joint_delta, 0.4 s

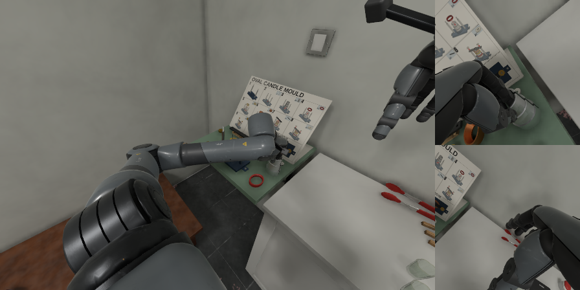R joints 113 42 -62 84 -99 98 -114, 501 69 394, 0 0 -100, 100 0 0, 96, tips 17 -13 122, 29 106 124, 6 107 125, -18 107 121. L joints 18 63 -21 122 38 -72 47, 579 288 89, 6 0 -100, -100 -2 -6, 0, tips 17 -37 123, 24 -54 125, 6 -54 124, -13 -42 57. Torso joints 627. Camera 105 66 543, 49 60 -63, 77 -64 0

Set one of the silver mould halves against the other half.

L500500500500500500500505t500503500i500497500m500496500r500501500
